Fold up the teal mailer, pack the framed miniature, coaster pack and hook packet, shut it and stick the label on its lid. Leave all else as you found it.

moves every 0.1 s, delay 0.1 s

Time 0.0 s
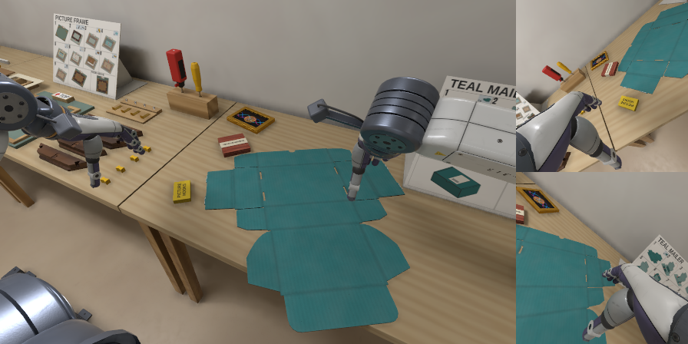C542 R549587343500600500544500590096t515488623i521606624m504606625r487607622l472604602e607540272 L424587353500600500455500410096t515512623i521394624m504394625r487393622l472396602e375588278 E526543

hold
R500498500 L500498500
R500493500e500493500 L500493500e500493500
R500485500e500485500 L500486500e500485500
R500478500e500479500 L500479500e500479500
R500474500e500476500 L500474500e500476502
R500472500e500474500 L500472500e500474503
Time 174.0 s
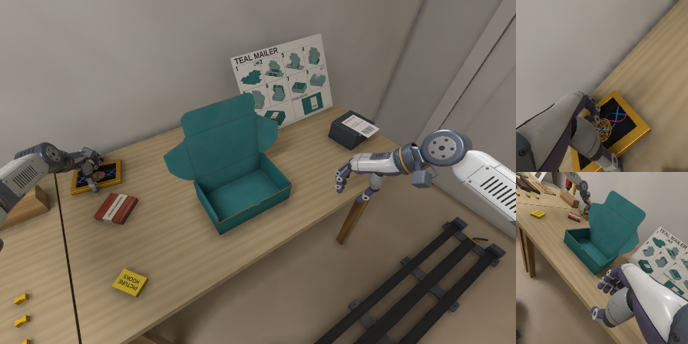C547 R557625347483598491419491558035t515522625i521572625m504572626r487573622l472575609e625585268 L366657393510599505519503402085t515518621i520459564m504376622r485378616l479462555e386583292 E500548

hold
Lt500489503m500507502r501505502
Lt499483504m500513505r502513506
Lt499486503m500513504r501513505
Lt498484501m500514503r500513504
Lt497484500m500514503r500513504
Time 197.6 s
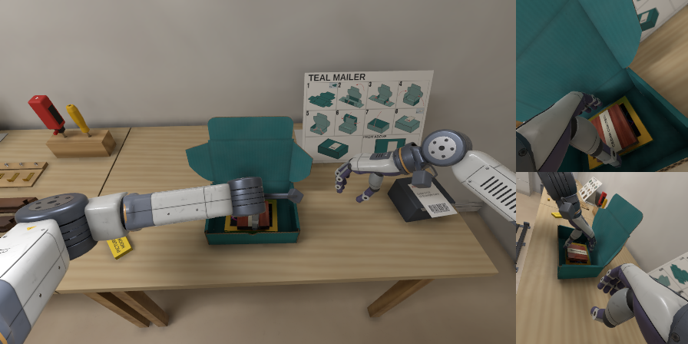C547 R557625347483598491419491558035t515522625i521572625m504572626r487573622l472575609e625585268 L496645350500600500501500400096t515510624i521397625m504396625r487397622l473399604e415593306 E500548

L500498500
hold
hold
L495480499500501500500t500487500i500514500m500512500r500511500l500510505
L486463497500502500500e483480504
L466464494500504500500t500489500i500512500m500512500r500510499l500510504e463477495
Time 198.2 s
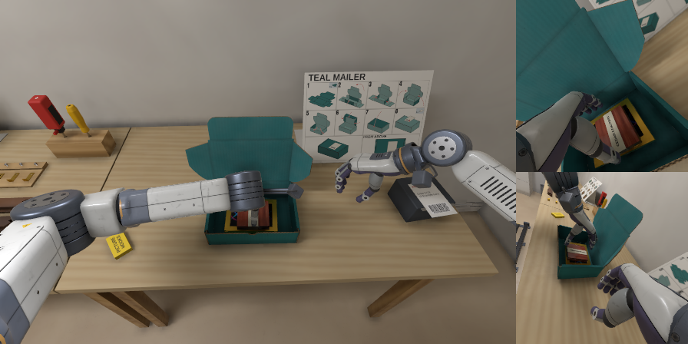C547 R557625347483598491419491558035t515522625i521572625m504572626r487573622l472575609e625585268 L495639350500600500500500400082t515502625i521406626m504403625r487403622l473405607e414591306 E500548

L449483489500507500500i500505500m500505500e446482480
L438495487500509500500t499495500m500505500r500505500e437484467
L436498486499511500500t500495500i500502500m500501500r500504500e436481460
L437501486499513500500t500485500i500507500m500503500e439478453
L437504486499515500500t500495500i500503500e442474447
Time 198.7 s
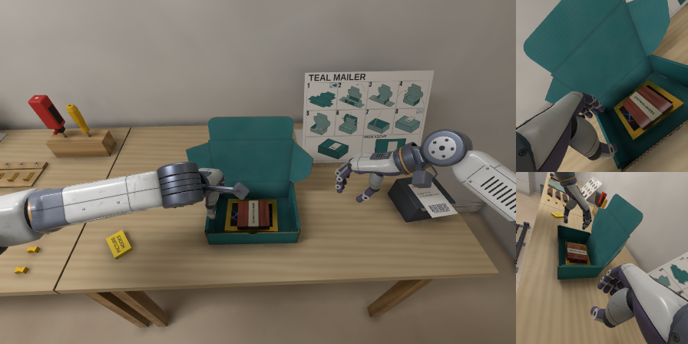C547 R557624347483598491419491558035t515522625i521572625m504572626r487573622l472575609e625585268 L469631345500600500486500401063t515492624i521415625m504412625r487413621l473413610e389581296 E500548

L438506485500518500500t500503500i500498500l499496499
L438509485500520500500
L438511485500522500500
L438512485500523500500l499500500
L443510486500521500500
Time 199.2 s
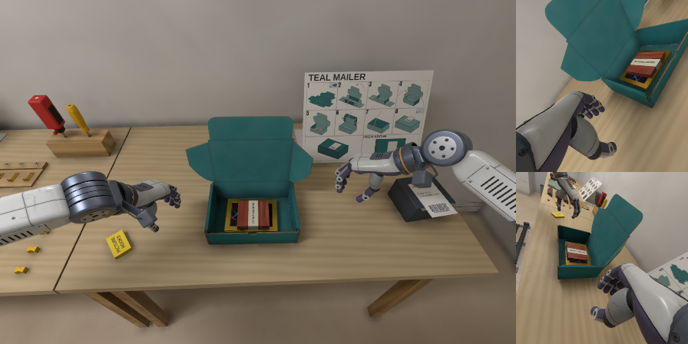C547 R557624347483598491419491558035t515522625i521572625m504572626r487573622l472575609e625585268 L437635337500600500454500411062t515492624i521414625m504414625r487413621l472409609e364567268 E500548

L447509488500519500500l500501500
L450509489500518500500l500501500
L452509489500518500500
L455509489500517500500l500501500
L470505493500512500500
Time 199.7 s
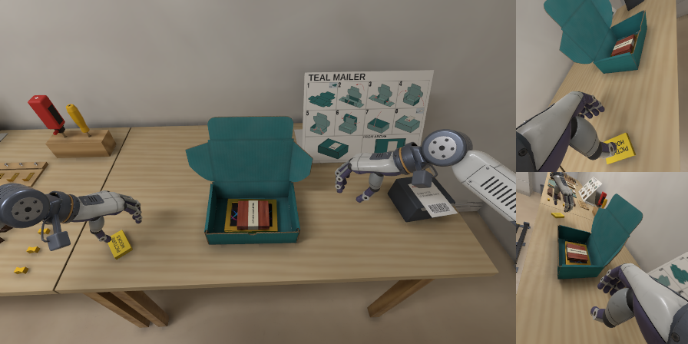C547 R557625347483598491419491558035t515522625i521572625m504572626r487573622l472575609e625585268 L408641331500600500426500433063t515492624i521414625m504414625r487413621l472411609e358557250 E500548

L488502496500506500500
hold
L501500500
hold
L500508500
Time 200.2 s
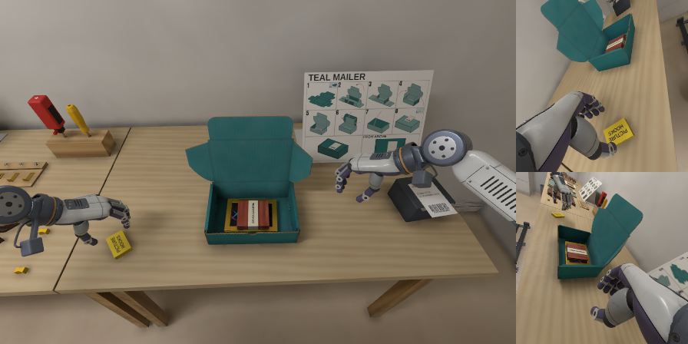C547 R557625347483598491419491558035t515522625i521572625m504572626r487573622l472575609e625585268 L405641330500600500423500436063t515492624i521414625m504414625r487413621l472412609e357557249 E500548

L500525498500501500500
L500535497500502500500
L500531498
L500522500
L500517500500500500500
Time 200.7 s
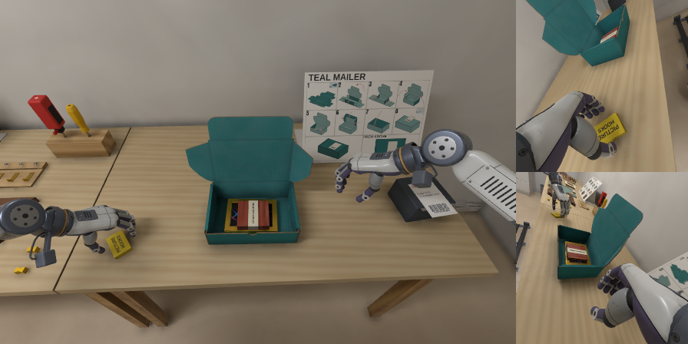C547 R557625347483598491419491558035t515522625i521572625m504572626r487573622l472575609e625585268 L405653329500600500422500438063t515492624i521414625m504414625r487413621l472412609e359560252 E500548

L500512499
L499506500
L500502500
hold
hold
hold
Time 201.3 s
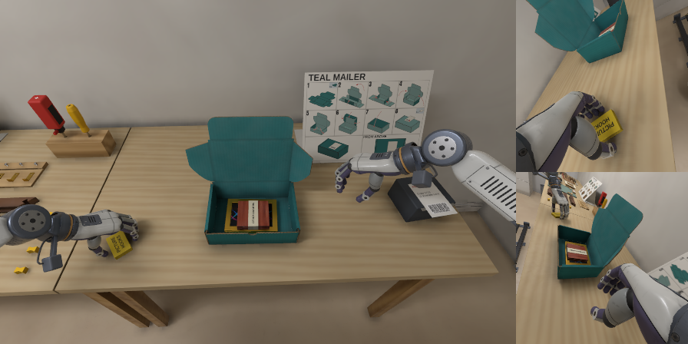C547 R557624347483598491419491558035t515522625i521572625m504572626r487573622l472575609e625585268 L405657329500600500422500438063t515492624i521414625m504414625r487413621l472412609e359563254 E500548

Lt500496500i500505500m500505500r500505500l500505500
Lt500488500i500512500m500512500r500512500l500513500
Li500512500m500512500r500512500l500512500
Lt500489500i500511500m500512500r500512500l500510500
Lt500496500i500505500m500505500r500505500
Lt500497499i500501499m500499499r500501500
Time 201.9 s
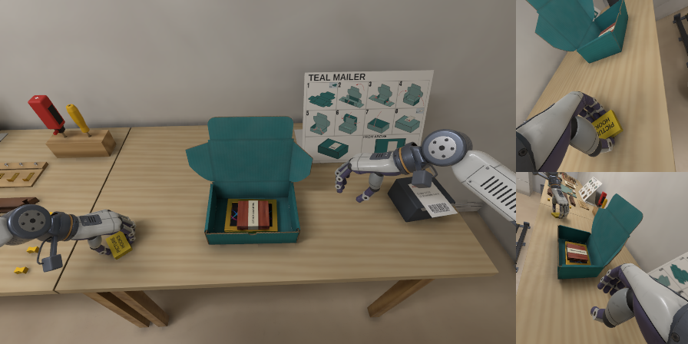C547 R557625347483598491419491558035t515522625i521572625m504572626r487573622l472575609e625585268 L405657329500600500422500438041t515484625i521427626m504427626r487428622l472428609e359563254 E500548

Lt500490498i500503499m500499499r500501500
Lt501485497i499506499m500502499
hold
Lt500486497i500509498m500506499l500502500
Lt500486498i500510498r501503499
Ll500502500
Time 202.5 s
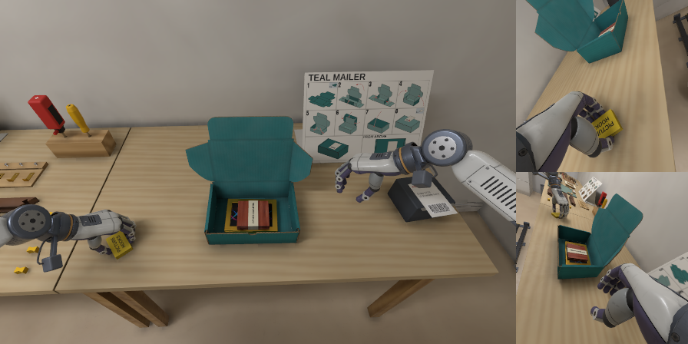C547 R557624347483598491419491558035t515522625i521572625m504572626r487573622l472575609e625585268 L405657329500600500422500438040t516481624i521426625m504426625r487427622l472429609e359563254 E500548

Lt499486498i500509499
hold
hold
hold
L500483500
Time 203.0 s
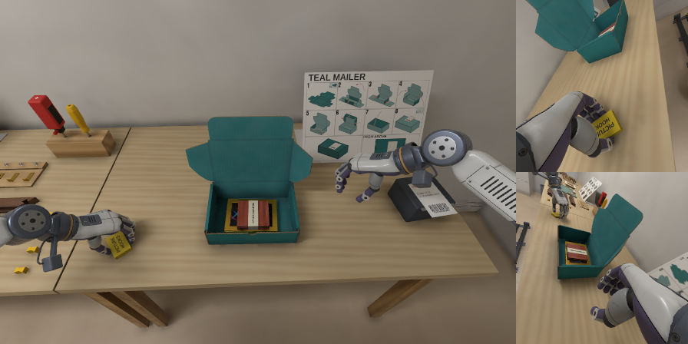C547 R557624347483598491419491558035t515522625i521572625m504572626r487573622l472575609e625585268 L405657329500600500422500438040t515482624i521427626m504427625r488428621l473431609e359563254 E500548

L502466501
L509458503500497500500
L518464504500493500500
L531475508499488500500t500485497i500507498m500503499r500501500
L541483511499484500500e502501514
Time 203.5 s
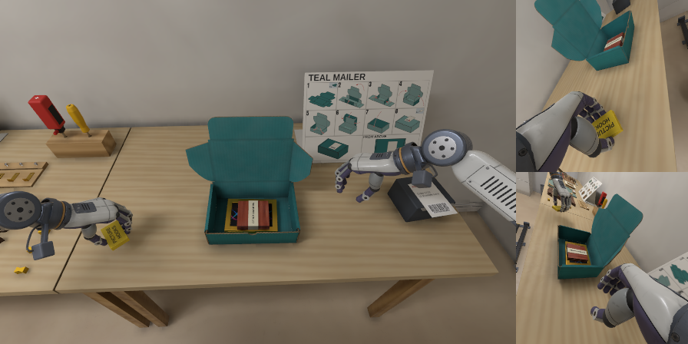C547 R557624347483598491419491558035t515522625i521572625m504572626r487573622l472575609e625585268 L408643330500600500424500435040t515482624i521427626m504427625r488428621l473431609e358558251 E500548

L549487513500482500500
L549489513500481500500
L551491512500481500500e512522532
L556490514501479499500
L559489516501477499500
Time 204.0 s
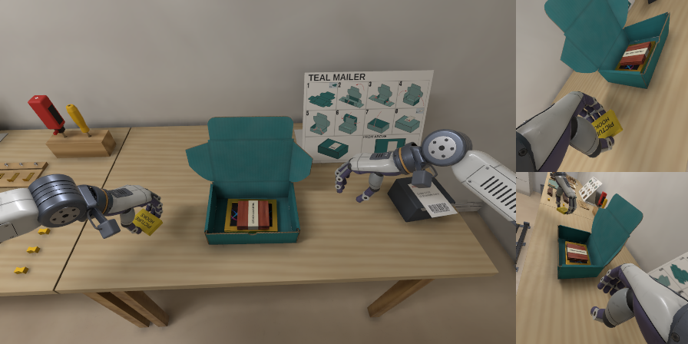C547 R557625347483598491419491558035t515522625i521572625m504572626r487573622l472575609e625585268 L431636336499600499447499416040t515482624i521427625m504427625r488427622l473431609e361563262 E500548

L562489517501477500500
L561491516500478500500
L562493515500481500500e551528557
L563496515500483500500e558525554
L563500514500487500500e562521548
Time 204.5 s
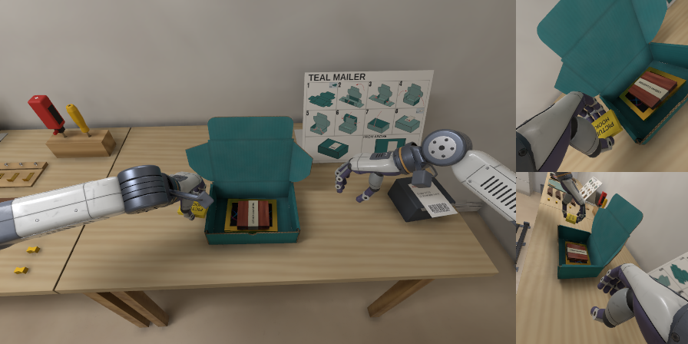C547 R557624347483598491419491558035t515522625i521572625m504572626r487573622l472575609e625585268 L465631344500600500484500401040t515482624i521427625m504427625r488427622l473431609e386581293 E500548

L562503513500489500500e564520540
L563504513500491500500e566516534
L557503511500492500500e561512526
L534502506
L512501502
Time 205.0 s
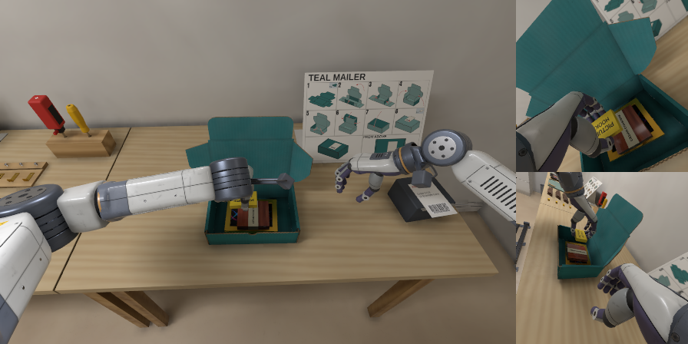C547 R557625347483598491419491558035t515522625i521572625m504572626r487573622l472575609e625585268 L493633350500600499500499400040t515482624i521427625m504427625r488427622l473431609e411588307 E500548

hold
hold
hold
hold
hold
